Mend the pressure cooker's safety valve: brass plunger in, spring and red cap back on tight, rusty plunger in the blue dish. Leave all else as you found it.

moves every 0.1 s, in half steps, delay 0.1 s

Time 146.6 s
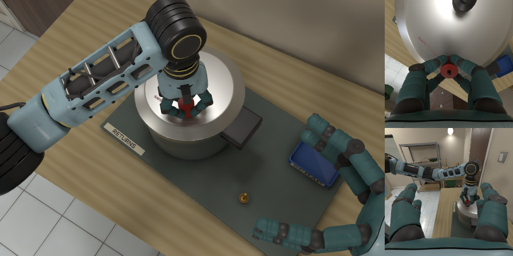C566 R522594277414507551551504586112t519434631i519566631m481566631r481434631e542637195 L489650330500600500598500519000t519508631i519491630m481490630r481511631e425612291

Lt499490495i500515493m500514494r500485493
Lt499489495i500516492m500515493r500484492
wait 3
Lt499490495
Lt499494497i500510495m500509496r500489495
Lt499503499i500499499m500499499r500499499
Lt499509501i500492501m500492501r500506501
Lt499509501i500491501m500492501r500506501
Lt499508501i500491501m500492501r500506500
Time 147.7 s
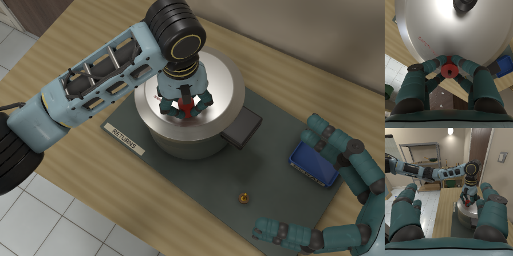C566 R522593277414507551551504586112t519434631i519566631m481566631r481434631e542637195 L489649330500600500598500519013t519515631i519486631m481485631r481515631e424612291

Lt500506500i500495500m500496501r500505500
Lt500502500i500499500m500499500r500501500
Lt500499500
hold
hold
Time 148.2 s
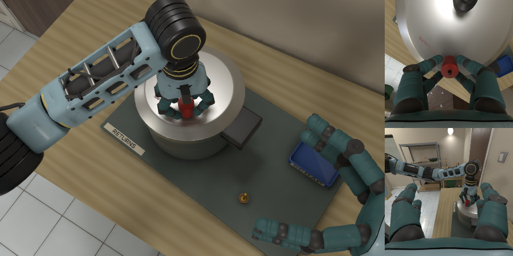C566 R522593277414507551551504586112t519434631i519566631m481566631r481434631e542637196 L489649330500600500598500519020t518518631i519482631m481482631r481518631e425612291

Lt500499500
Lt500494500i500505500m500505500r500495500
hold
Lt500494500i500505500r500495500
Lt500500499i500505500m500505500r500495500
Li500505500m500505500r500499500
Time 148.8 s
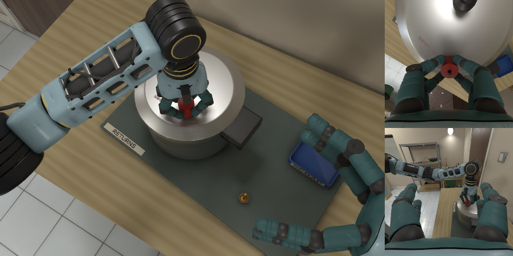C566 R522594277414507551551504586112t519434631i519566631m481566631r481434631e542637196 L489650330500600500598500519010t519513632i519487631m481486631r481514631e425612291

Li500505500m500500501
Lt500494499i500506498m500505498r500493497
Lt500489497i500511494m500511494r500485494
Lt500488496i500514493m500514493r500483493
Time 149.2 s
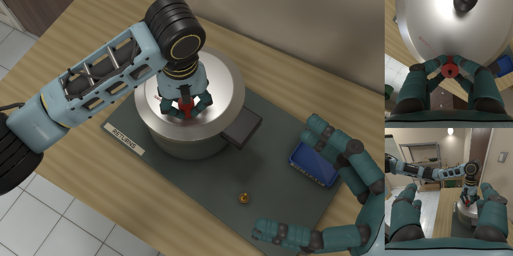C566 R522593277414507551551504586112t519434631i519566631m481566631r481434631e542637196 L489650330500600500598500519005t519512631i519491631m481490630r481512631e425612291

Lt500492497i500510495m500510496r500487495
Li500510495m500509496r500488495
Lm500510496
Li500511494r500487494
Lt499493497m500510495
Lm500511495
Li500512495r500486494
hold
Lt500494497i500510495m500510495r500488494
Lt500499499i500503498m500502498r500495497
Lt499506501i500494501m500494501r500504500
Lt499508501i500492501m500492501r500507500
Lt499507501i500491501m500492502
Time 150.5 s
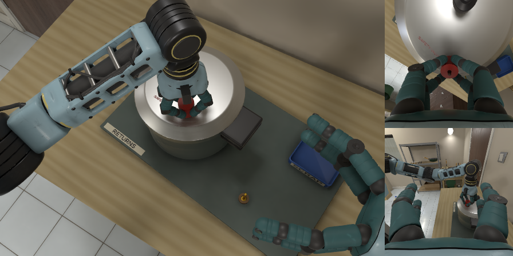C566 R522593277414507551551504586112t519434631i519566631m481566631r481434631e542637195 L489650330500600500598500519009t519513630i519488630m481488630r481513631e424612291

Lt500505501m500494501r500505501
Lt500502500i500498500m500497500r500502500
Lt500499500m500499500
Lt500499500
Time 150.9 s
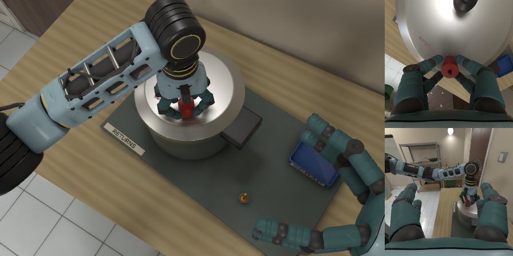C566 R522593277414507551551504586112t519434631i519566631m481566631r481434631e542637196 L489649330500600500598500519020t518518631i519482631m481482631r481518631e425612291

Lm500501500r500499500
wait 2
Lt500495500i500505500m500505500r500496500
Lr500496500
Lt500495500i500505500m500505500r500496500
Lt500494500i500505500m500505500r500496500
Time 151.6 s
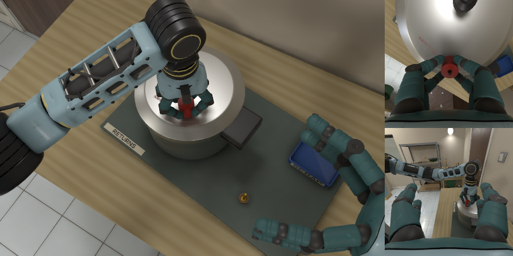C566 R522594277414507551551504586112t519434631i519566631m481566631r481434631e542637196 L489650330500600500598500519012t519514631i519486631m481486631r481515631e425612291

Lt500494500i500505500m500505500r500495500
Lt500494499i500505500m500505500r500501500
Lt500492499i500500499m500506500
Lm500507500
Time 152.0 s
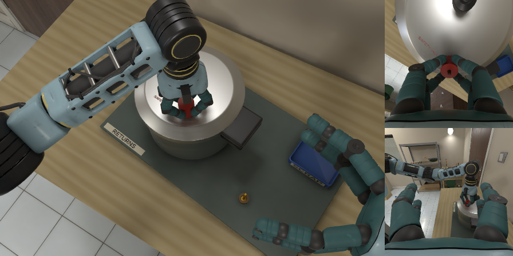C566 R522593277414507551551504586112t519434631i519566631m481566631r481434631e542637195 L489649330500600500598500519006t519511632i519489632m481489632r481515631e425612291

Lt500496498i500505498m500505498r500496499
Lt499492496i500512496m500511495r500489497
Lt499488494i500518493m500517491r500483493
Lt499490495i500514494m500513493r500487495
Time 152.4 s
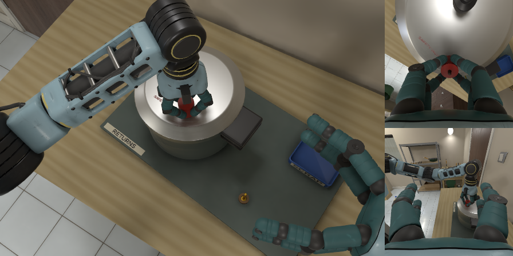C566 R522593277414507551551504586112t519434631i519566631m481566631r481434631e542637196 L489650330500600500598500519002t519509632i519491631m481492631r481512631e425612291

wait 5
L498500498
hold
hold
hold
Li500512495r500489495
Lt499496498i500507497m500507497r500493497
Lt499503499i500498499m500498499r500500499
Lt499508500i500492500m500492500r500505500
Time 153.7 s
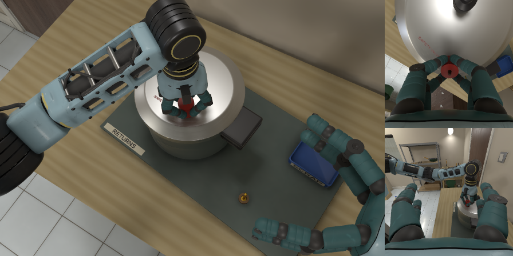C566 R522593277414507551551504586112t519434631i519566631m481566631r481434631e542637196 L489650330500600500598500519003t519510631i519491631m481491631r481512631e425612291

Lt499508500i500491501m500491500r500506501
Lt499507500i500491501m500491500r500506501
L496498498i500496500m500495500
Lt500501500i500499500m500499500r500501500
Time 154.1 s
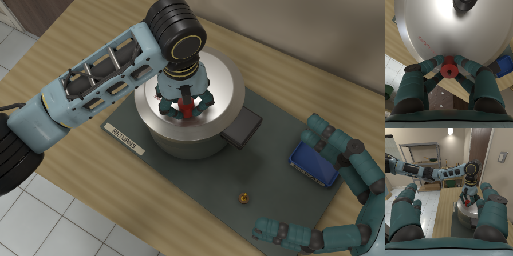C566 R522593277414507551551504586112t519434631i519566631m481566631r481434631e542637196 L489650330500600500598500519020t518518631i519482631m481482631r481518631e425612291

Lt500499500
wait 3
Lt500496500i500505500m500505500r500495500
hold
Lt500496500i500505500m500505500r500495500
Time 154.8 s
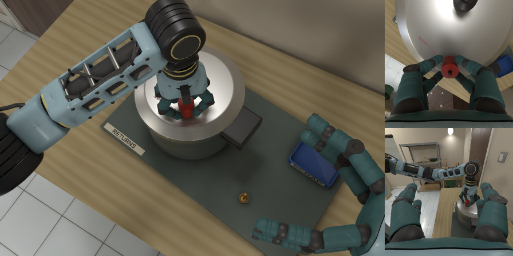C566 R522593277414507551551504586112t519434631i519566631m481566631r481434631e542637196 L489650330500600500598500519016t518516631i519484631m481484631r481516631e424612291

Lt500501500i500505500m500505500r500495500
Li500505500m500505500r500499500
Li500505500m500502500
Lt500497499i500503499m500503499r500495498
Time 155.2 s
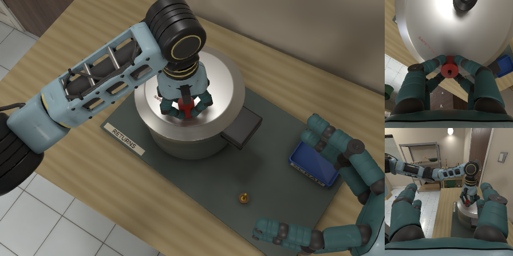C566 R522593277414507551551504586112t519434631i519566631m481566631r481434631e542637196 L489650329500600500598500519012t518517631i519489631m481489631r481514632e424612291

Lt500492498i500508496m500509496r500487495
Lt500490497i500510495m500511495r500484494
Li500511495m500511495r500487495
Lt500494498r500488495
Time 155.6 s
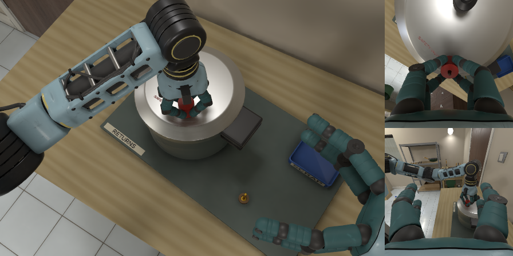C566 R522593277414507551551504586112t519434631i519566631m481566631r481434631e542637196 L489650330500600500598500519005t519512630i519491631m481491630r481511631e424612291

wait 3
Li500510495m500509496
Lt500498499i500506497m500505498r500493497
Lt500503500i500498499m500497500r500501499
Lt500506501i500492501m500492501r500506500
Li500492501m500491501r500506500
Lt499504501i500492501m500491501r500506501
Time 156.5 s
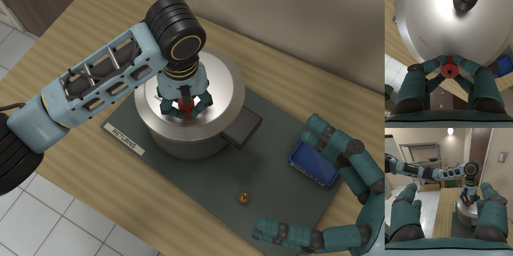C566 R522593277414507551551504586112t519434631i519566631m481566631r481434631e542637196 L489650329500600500598500519013t519516631i519487631m481487631r481514631e424612291

Li500496500m500496500
Li500499500m500499500r500501500
hold
Lt500499500
Lt500495500i500505500m500505500r500495500
hold
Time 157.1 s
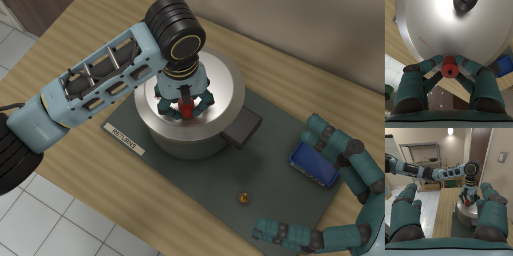C566 R522593277414507551551504586112t519434631i519566631m481566631r481434631e542637196 L489650330500600500598500519018t518517631i519483631m481482631r481517631e424612291

Lt500495500i500505500m500505500r500495500
Lt500501500i500505500m500505500r500495500
Li500505500m500505500r500500499
Li500505500m500505500r500501500
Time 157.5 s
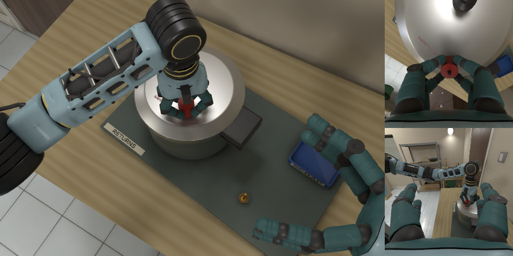C566 R522593277414507551551504586112t519434631i519566631m481566631r481434631e542637196 L489650330500600500598500519011t518516631i519488631m481488631r481514631e424612291

Li500500499m500506500
Li500499500m500506500
Lt500498499i500502499m500502499r500498499
Lt500494498i500509497m500508496r500491497
Lt500490496i500516494m500514492r500485494
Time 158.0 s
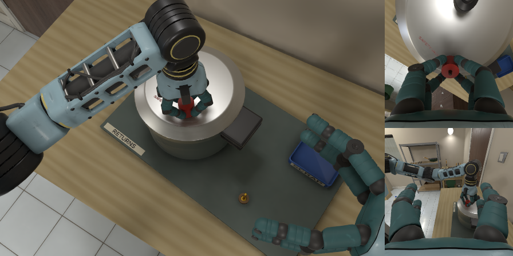C566 R522593277414507551551504586112t519434631i519566631m481566631r481434631e542637196 L489650329500600500598500519009t518515631i519490631m481491632r481514631e424612291

Lt500488495i500519491m500518490r500482492
Lt500493497i500512494m500512494r500488495
Lt500494498i500511495
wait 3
Lm500511495r500489496
Lt500497499i500506497m500506497r500493497
Lt500502500i500497499m500497499r500500499
Lt500505501i500491500m500490500r500505500
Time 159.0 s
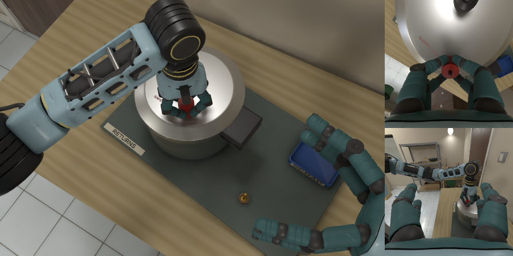C566 R522593277414507551551504586112t519434631i519566631m481566631r481434631e542637196 L489650329500600500598500519006t519513630i519491630m481491631r481513630e424612291

Lt499505502i500490501m500490501r500506501
Lt499505501i500491501m500491501
Lt500502501i500496501m500496501
Li500499500m500499500r500501500
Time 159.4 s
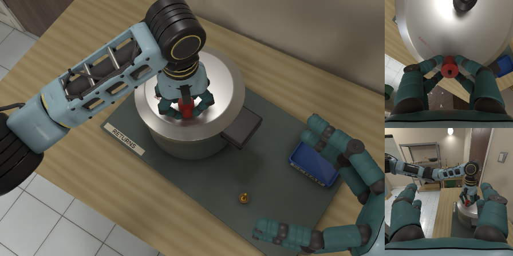C566 R522593277414507551551504586112t519434631i519566631m481566631r481434631e542637196 L489650330500600500598500519021t519519632i519481631m481481631r481518631e424612291

Lt500499500
hold
Lt500493499i500505500m500505500r500495500
hold
Lt500494500i500505500m500505500r500495500
Lt500495500i500505500m500505500r500495500
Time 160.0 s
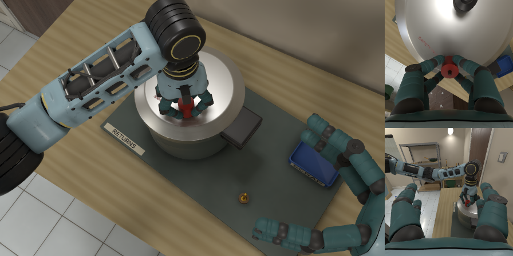C566 R522594277414507551551504586112t519434631i519566631m481566631r481434631e542637196 L489650330500600500598500519011t519513631i519486631m481486631r481515631e425612291

Lt500494500i500505500m500505500r500499500
Lt500493500i500505500m500506500
Lt500493499i500500499m500506500
Li500499499m500507499r500500499
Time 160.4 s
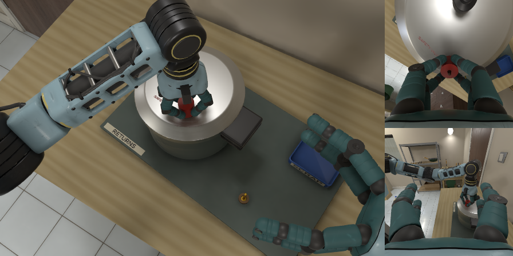C566 R522593277414507551551504586112t519434631i519566631m481566631r481434631e542637195 L489650330500600500598500519005t519510633i519489632m481489632r481514632e424612291

Lt499494497i500505498m500506497r500494498
Lt499490495i500513495m500512494r500487495
Lt499486493i500519492m500518490r500482492
Lt499485493i500518492m500519490r500482492
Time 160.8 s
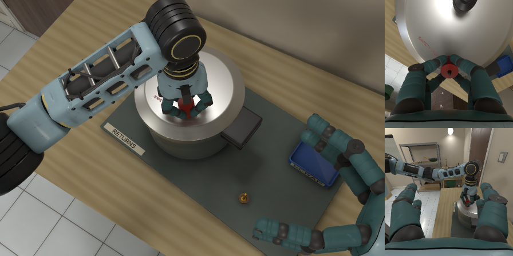C566 R522594277414507551551504586112t519434631i519566631m481566631r481434631e542637195 L489650330500600500598500519000t520507631i519491630m481492631r481511631e424612291

Lt499490495i500512495m500513494r500488495
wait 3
Lt499490496m500512494
Lt499495497i500507497m500507496r500492497
Lt499504499i500498499m500498499r500500499
Lt499509500i500492500m500492500r500506500
Lt499509500i500491500m500491500r500506500
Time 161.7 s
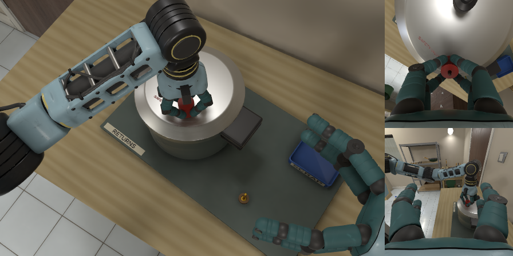C566 R522593277414507551551504586112t519434631i519566631m481566631r481434631e542637195 L489650330500600500598500519007t520512631i519489630m481489631r481514630e424612291

Lt499508500i500491501m500491500r500506500
Lt499505500i500496501m500496500r500503501
Lt500501500
Lt500499500i500501500r500499500
Li500501500m500501500r500499500
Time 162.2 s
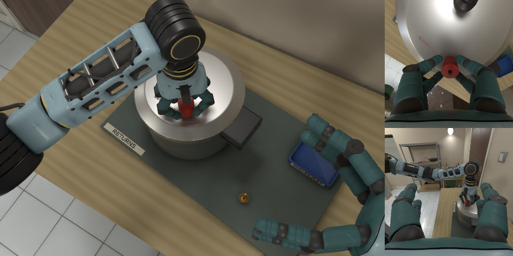C566 R522593277414507551551504586112t519434631i519566631m481566631r481434631e542637196 L489650329500600500598500519020t519518631i519482631m481482631r481518631e424612291

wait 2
Lt500496500i500505500m500504500r500495500
hold
Lt500496500i500505500m500504500r500495500
Lt500501500i500505500m500504500r500495500
Lt500501500i500505500m500504500r500500499
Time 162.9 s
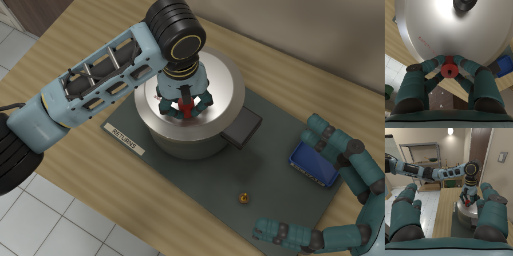C566 R522593277414507551551504586112t519434631i519566631m481566631r481434631e542637196 L489650330500600500598500519012t519516631i519488631m481487631r481513632e424612291

Li500505500m500504500
Li500500499m500504500r500501499
Lt500497499i500504498m500503499r500494498
Lt500493497i500511495m500509496r500486495
Lt500490496i500515493m500513493r500482493
